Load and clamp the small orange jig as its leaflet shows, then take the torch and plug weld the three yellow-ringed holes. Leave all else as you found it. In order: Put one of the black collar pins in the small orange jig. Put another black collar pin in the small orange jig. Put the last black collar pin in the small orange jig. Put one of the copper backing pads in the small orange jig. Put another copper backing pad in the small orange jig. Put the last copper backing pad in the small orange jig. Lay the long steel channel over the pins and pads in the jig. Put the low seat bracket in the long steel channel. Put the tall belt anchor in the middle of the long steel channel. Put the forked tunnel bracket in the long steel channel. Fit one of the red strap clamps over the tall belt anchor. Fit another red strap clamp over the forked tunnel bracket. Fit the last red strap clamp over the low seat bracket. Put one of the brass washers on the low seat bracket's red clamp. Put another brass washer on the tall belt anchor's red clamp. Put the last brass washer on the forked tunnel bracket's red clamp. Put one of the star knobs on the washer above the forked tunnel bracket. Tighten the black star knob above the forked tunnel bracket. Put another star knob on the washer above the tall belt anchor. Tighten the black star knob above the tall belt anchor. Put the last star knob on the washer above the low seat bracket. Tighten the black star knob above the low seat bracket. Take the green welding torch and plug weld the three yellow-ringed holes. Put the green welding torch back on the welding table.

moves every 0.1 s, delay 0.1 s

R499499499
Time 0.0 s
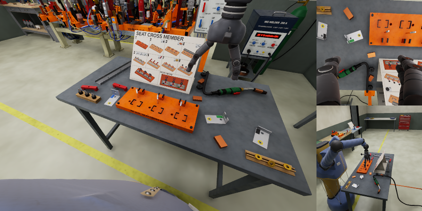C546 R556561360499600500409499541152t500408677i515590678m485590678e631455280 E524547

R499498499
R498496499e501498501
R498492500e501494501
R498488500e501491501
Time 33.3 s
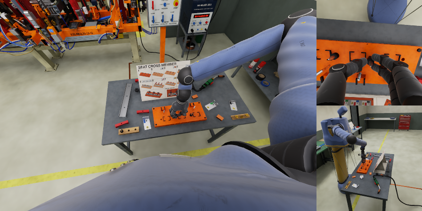C558 R536691349500600500401500485010t500483677i515515677m485516678e628553366 E492558

hold
hold
hold
hold
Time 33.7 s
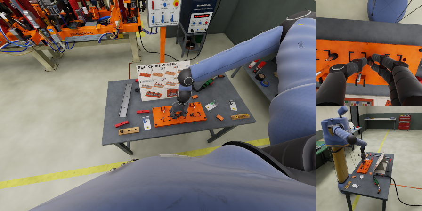C558 R537692349500600500401500485010t500483677i515515677m485516678e629554366 E492558

hold
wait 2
R498498499
hold
hold
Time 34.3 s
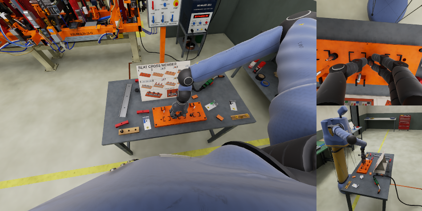C558 R537692349500600500401500485010t500483677i515515677m485516678e629554366 E492558

hold
R500502499501501500500
R500505499501501501500
R499506498501500501500
R499504499
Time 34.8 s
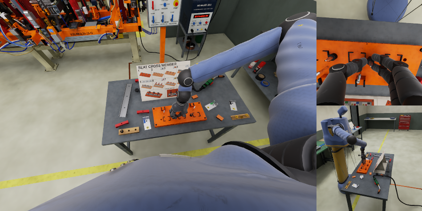C558 R537694349499600501401500486010t500483677i515515677m485516678e629555366 E492558

hold
hold
hold
hold
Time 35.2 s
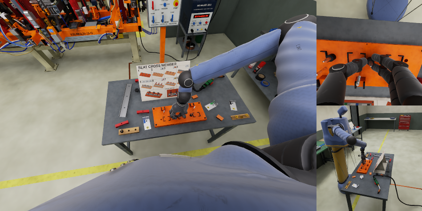C558 R537695349499600501401499485010t500483676i515515677m485516678e629556365 E492558

R499502499
R499505499
R499504499
hold
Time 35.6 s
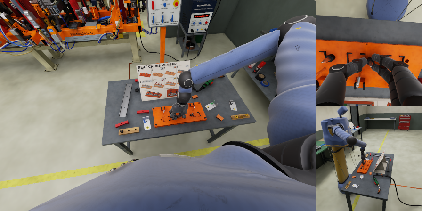C558 R537696349499600501401499485010t500483676i515515677m485516678e629557365 E492558

hold
Rt500506498i500496499m500495498
Rt500502499i500499499m500498499
Rt500499500i500501500m500501500
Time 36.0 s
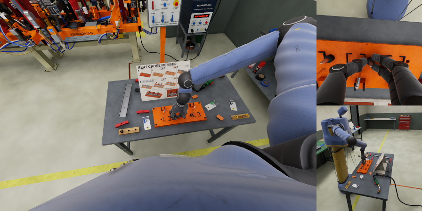C558 R537697349499600501401499485010t500483676i515515677m485516678e629557365 E492558

Rt500498500i500502500m500502500
Rt500497500i500504500m500503500
R499499498t500496500i500505500m500504500
Rt500495500m500505500
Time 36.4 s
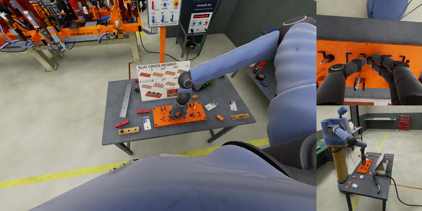C558 R536697349499600501401499485014t500481677i515517678m485518678e629557365 E492558

hold
hold
Ri500501501
hold
hold
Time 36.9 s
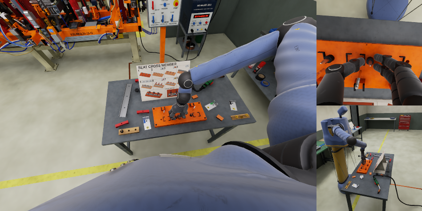C558 R536697349499600501401499485024t500476677i515522678m485523678e629557365 E492558

R499487499t500497500i500503500m500503500
R499474499
R494463498e502475500
R487459495e492471506
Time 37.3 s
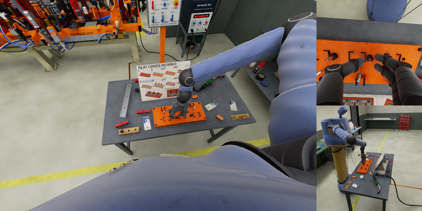C558 R536690348499600501401499485029t500473677i515524678m485525679e630554365 E492558

R468466490
R451478487
R440491484e431499533
R436497483
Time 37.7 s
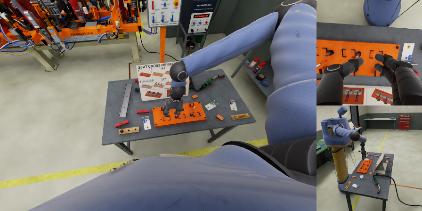C558 R521678345499600502401499485030t500473677i515525678m485526679e618546372 E492558

R435499481499500499500
R436499480e426508521
R437499481e427506515
R437499481e431507510
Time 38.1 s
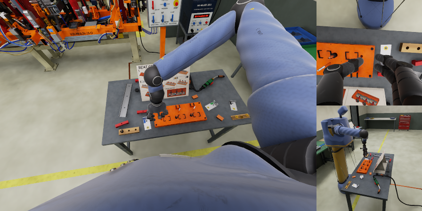C558 R495678337500600501401500485030t500473677i515525678m485526679e584548383 E492558

R436500482e431507505
R435500482
R436500482
R436499481e436507494
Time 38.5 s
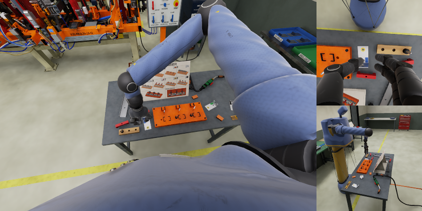C558 R469679330500600500401500485030t500473677i515525678m485526679e553551386 E492558

R436499481e437506491
R438500482e440507488
R447506484
R459514488
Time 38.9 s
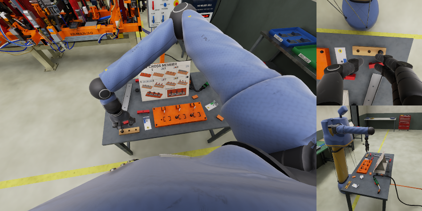C558 R443679323500600500401500485030t500473677i515525678m485526679e526553382 E492558

R476517494500500501500
R491516497
R500509499
hold
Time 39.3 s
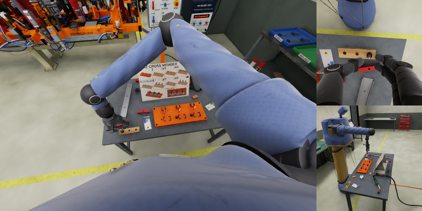C558 R435686321500600500401500485030t500473677i515525678m485526679e515559379 E492558

hold
hold
hold
hold
hold
